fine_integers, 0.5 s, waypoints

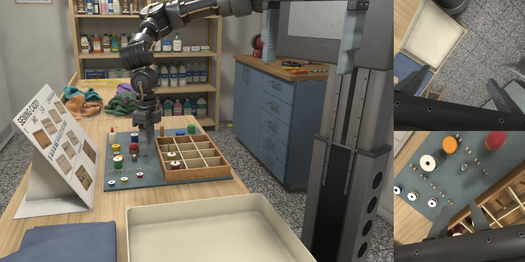R 438 -390 94, 0 0 -100, -80 -60 0, 38. L 538 245 446, 0 0 -100, 0 100 0, 110. Base. Camera 928 524 505, -57 -75 -34, -80 60 1
43832,-38957,9369,-28053,14102,32,3801,53816,24491,44583,-3,-31408,4,11000,0,0,0

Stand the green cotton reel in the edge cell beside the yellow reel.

52640,-43624,7208,-27245,15687,-2,4201,53810,24502,44575,-5,-31408,11,11000,-1,-3,-1
